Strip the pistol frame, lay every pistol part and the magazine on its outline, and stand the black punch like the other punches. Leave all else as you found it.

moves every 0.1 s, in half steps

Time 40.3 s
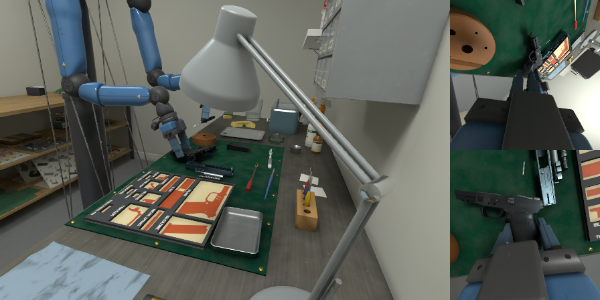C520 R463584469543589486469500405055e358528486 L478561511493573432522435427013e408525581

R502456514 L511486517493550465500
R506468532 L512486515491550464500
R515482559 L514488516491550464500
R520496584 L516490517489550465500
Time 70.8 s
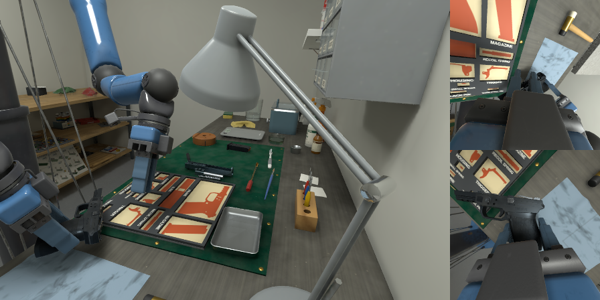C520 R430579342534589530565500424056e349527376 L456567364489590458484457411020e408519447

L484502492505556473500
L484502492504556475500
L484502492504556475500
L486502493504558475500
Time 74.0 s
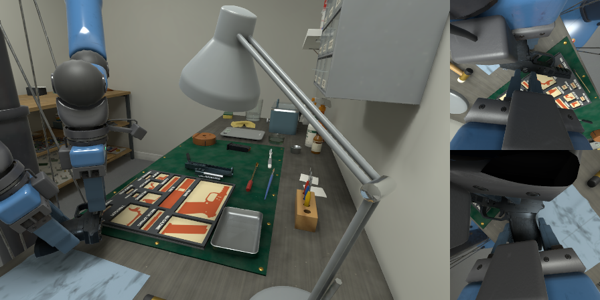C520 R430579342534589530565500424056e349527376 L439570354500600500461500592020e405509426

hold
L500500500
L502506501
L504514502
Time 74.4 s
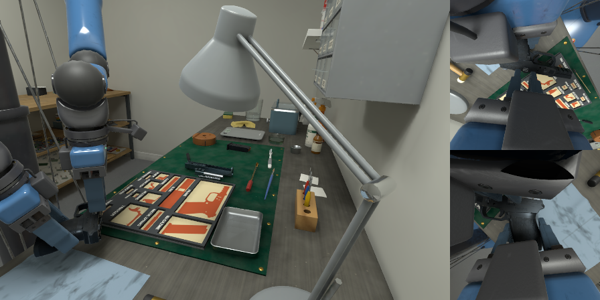C520 R430579342534589530565500424056e349527376 L439571354500600500461500592020e405509426

L502518501
L500516500
hold
hold
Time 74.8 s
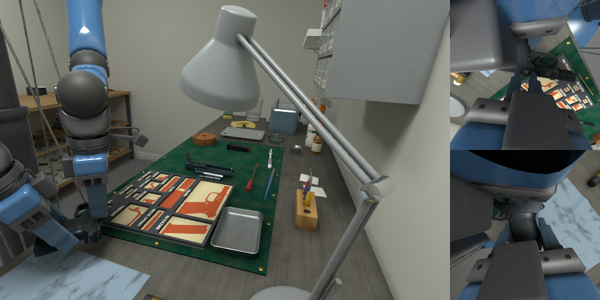C520 R430579342534589530565500424056e349527376 L439574354500600500461500592020e405509426

L499500502500502500480
L499500502
hold
hold
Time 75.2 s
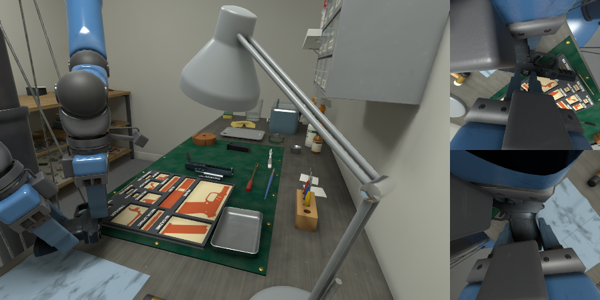C520 R430579342534589530565500424056e349527376 L439574354500600500461500592020e405509426

hold
hold
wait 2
L502500496
L505500494
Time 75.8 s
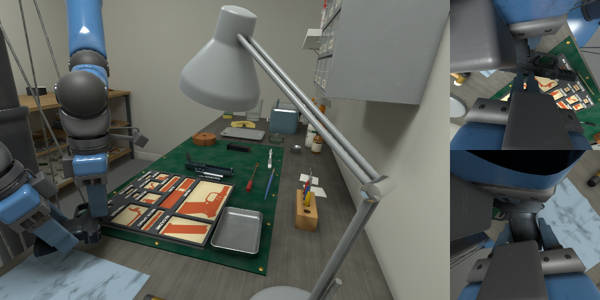C520 R430579342534589530565500424056e349527376 L439574354500600500461500592011e405509426

L506498492
L506498492
L503500495
L501500498
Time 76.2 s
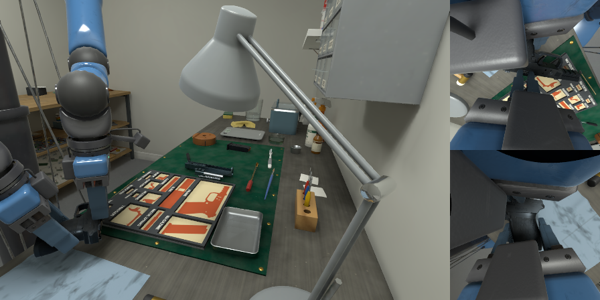C520 R430579342534589530565500424056e349527376 L440574352500600500461499592011e406507424

hold
hold
L502498505
L506498510
L512500511
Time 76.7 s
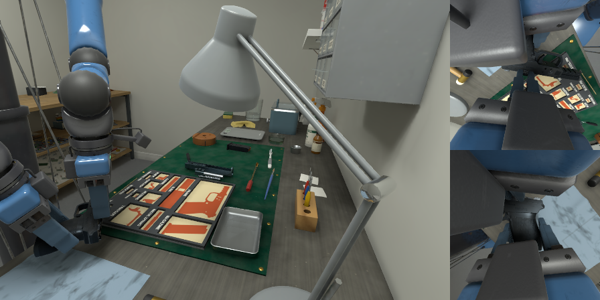C520 R430579342534589530565500424056e349527376 L441574353500600500461500592011e406508425

L518500514
L526500515
L528498515
L525492517500502500500
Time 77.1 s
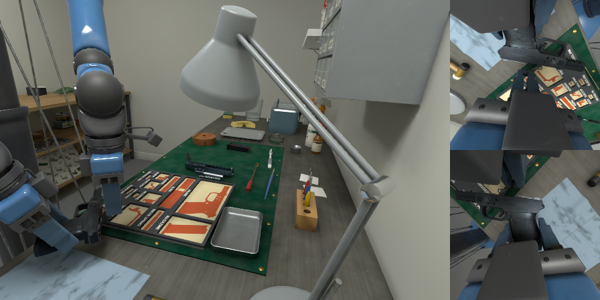C520 R430579342534589530565500424056e349527376 L446574356500600500461500592011e409508426

L518490527500506500500
L508504556500518500500
L502518584500530500500
L497524602500534500500
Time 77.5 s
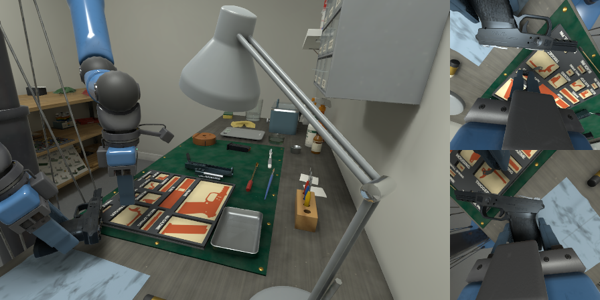C520 R430579342534589530565501424056e349527376 L449575368500600500474500597011e407515436

L499524607500536500500
L499526607501538498500
L499528603501538498500
L499528603501536498500
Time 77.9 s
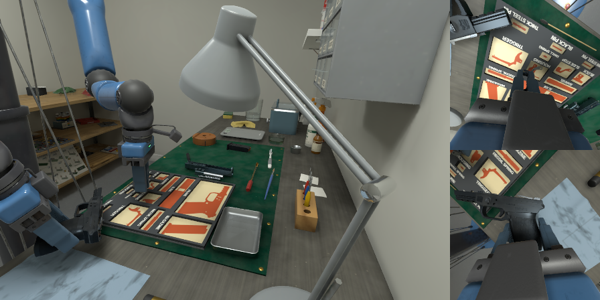C520 R430579342534589530565500424056e349527376 L449580392500600500503500600011e399523454

L498524600500534500500
L497520580502530501500
L499514555503522499500
L501506530
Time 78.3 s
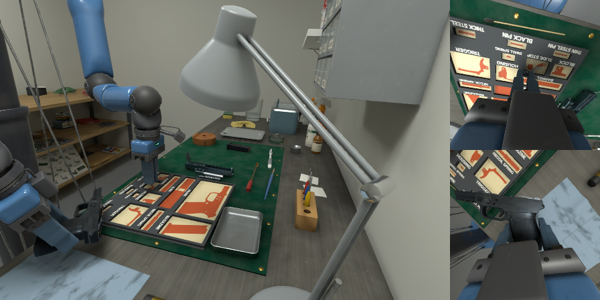C520 R430579342534589530565500424056e349527376 L448585410500600500525500597011e391527466

L500502509500502500500
hold
hold
hold
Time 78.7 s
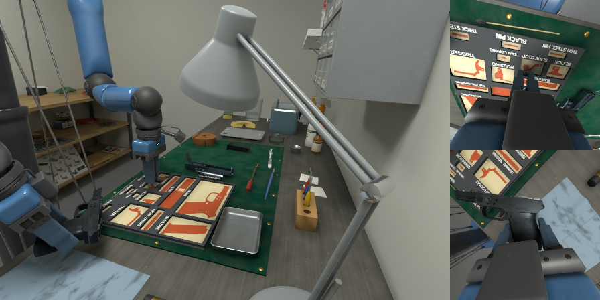C520 R430579342534589530565500424056e349527376 L448585411500600500526500597011e391527467

hold
L500508500
L502516501500502500500
L502518501
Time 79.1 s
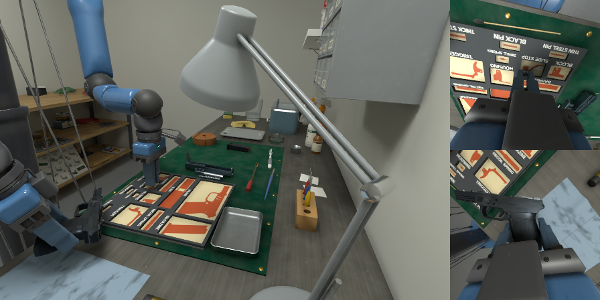C520 R430579342534589530565500424056e349527376 L448588411500600500526500596011e391527467

L501516498500500500510
L500508500500500500508
hold
hold
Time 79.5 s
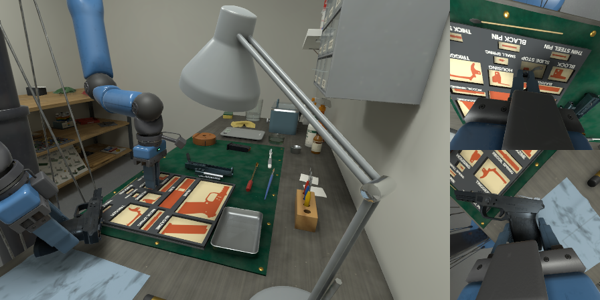C520 R430579342534589530565500424056e349527376 L448589411500600500526500596015e391527466

L500500500
hold
hold
hold
R505496503507494490500 L499484497502496501500
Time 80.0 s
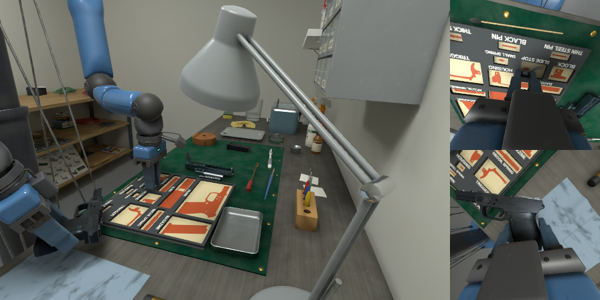C520 R430579342534589530565500424056e349527376 L449589411500600500526500596019e391527466

R508492506514488478500 L498472495503492504500
R511488510521482464500 L497474485506478510500
R515484514527478456500 L493482474511460517500
R516482513529476452500 L492486467514452521500
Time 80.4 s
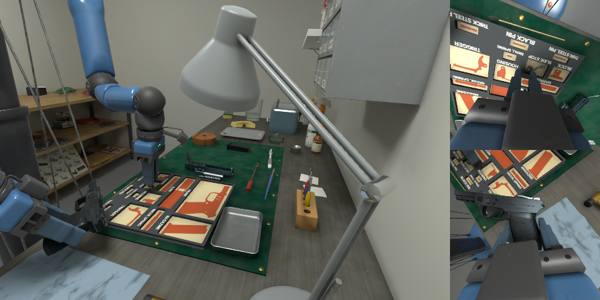C520 R432577345550572548574494433056e350527376 L448584408492600505509496600019e396525461

R514482512528476454500 L494486463515450523489
R512486508524482463500 L494484463515448523500
R506488505515488474500 L494482463515448523500
R502492505507494486500 L491482464513448522500
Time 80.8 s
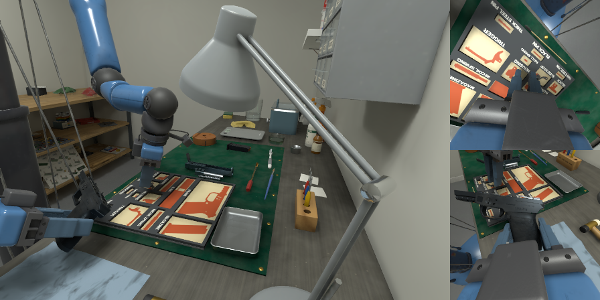C520 R435574346559547566579483442056e355528371 L446581399472596509472483594011e406520451

L491482464513448522500
L492482462513448522500
R499498502502498501500 L493482461513448522500
L494482459515448523500
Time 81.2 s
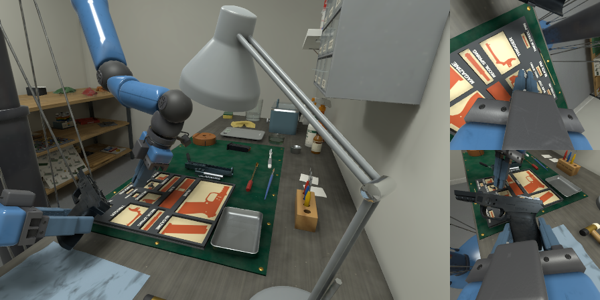C520 R435574347559545568580482443056e355528370 L445577391453588503442466574006e415515443

R501500498500500500500 L495482457515448523500
L495482457514448521500
L494482459514448521500
L496482460513448522500
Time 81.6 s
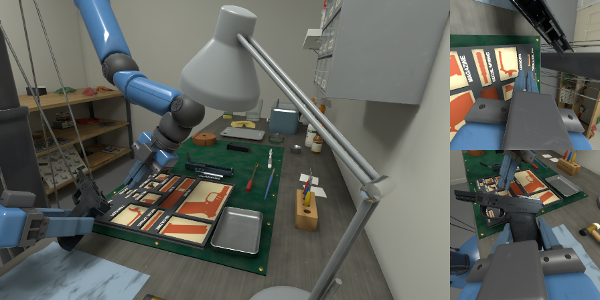C520 R435574346559545568580482443056e355528370 L444573381439579491426447541006e422510439

L497480458513448522500
L498480456515448523500
L498484456515448523500
L498484456513448522500
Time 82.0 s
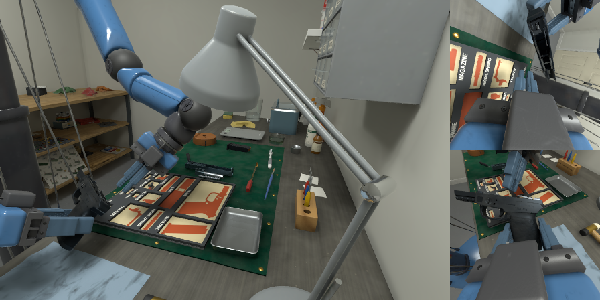C520 R435574347559545567580482443056e355528370 L443569371433569474427431504006e425507438

L499482457514448521500
L499482457514448521500
L499484459513452522500
L500486469511460519500
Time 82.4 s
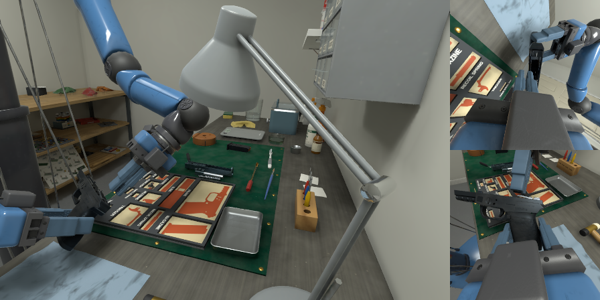C520 R435574347559545567580482443056e355528370 L443566361436562455445422471006e423509439

L502490479508472511500
L501496489504486506500
L500498496
hold
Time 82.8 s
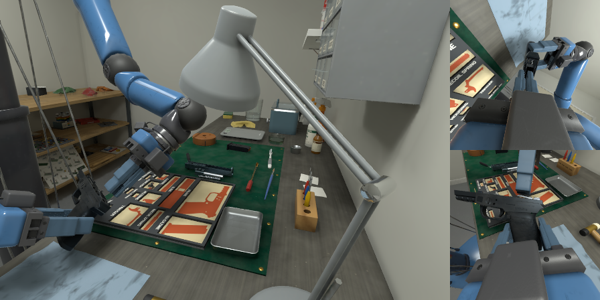C520 R435574347559545567580482443056e355528370 L443564358439560449454420461006e421510440

hold
hold
L493504496
L487508491499502497500
L485510490
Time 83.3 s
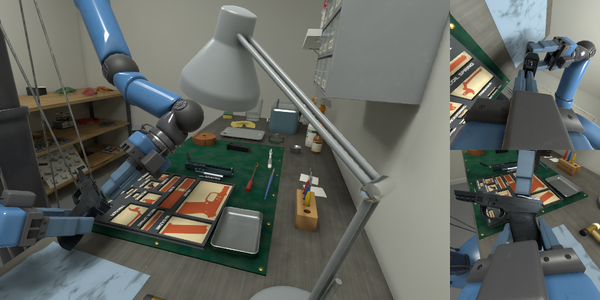C520 R435574347559545567580482443056e355528370 L442566357439560449453420462006e421510440

L488510492
L494506495
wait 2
L498500499500500500494
hold
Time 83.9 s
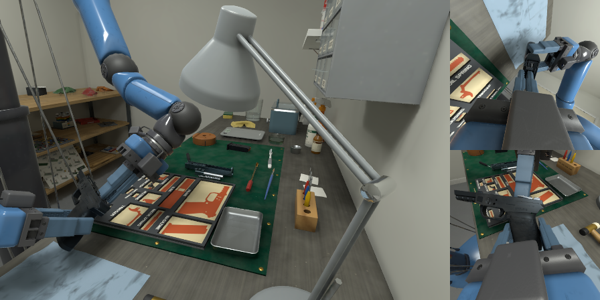C520 R435574346559545567580482442056e355528370 L441567356439561449453420462006e420510439

hold
hold
hold
hold
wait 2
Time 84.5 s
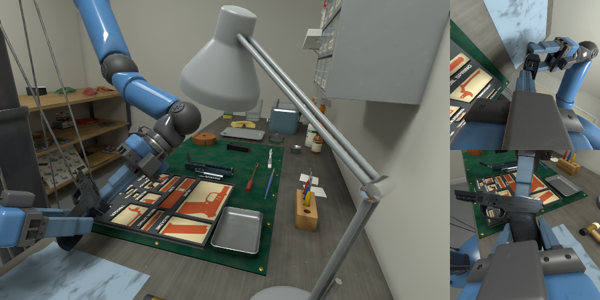C520 R435574346559545567580482443056e355528370 L441567356439561449453420462000e420510439

L501496503
L505492507
L509490509
L511488510
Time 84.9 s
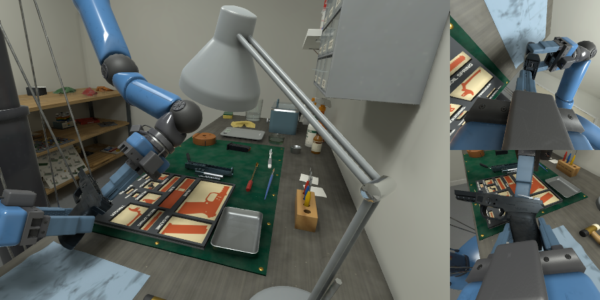C520 R435573347559544568580482442056e355528370 L441566357439561449453420462000e420511440

L512486511
L514484512
hold
R496502495 L508492506
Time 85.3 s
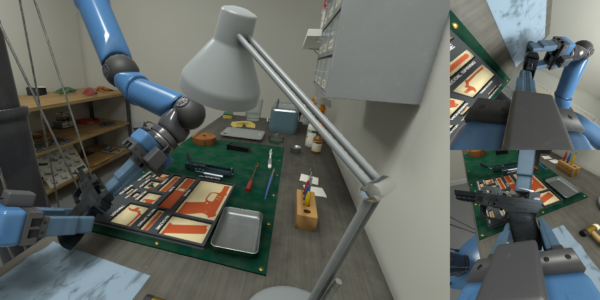C520 R435574347559544568580482443056e355528370 L443564358439561449453420462000e421511440

hold
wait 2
L500498500500500500512
hold
hold
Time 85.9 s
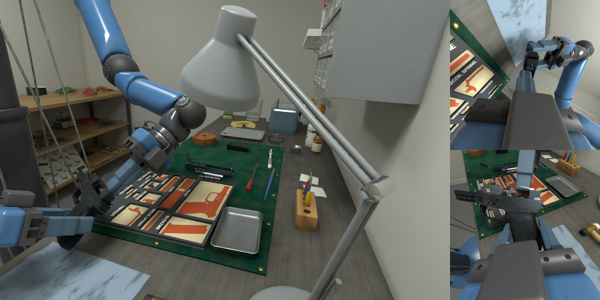C520 R435574347559545567580482443056e355528370 L443564358439561449453420462007e421511440

hold
hold
hold
L503496504498502499500
L506492510499506497500
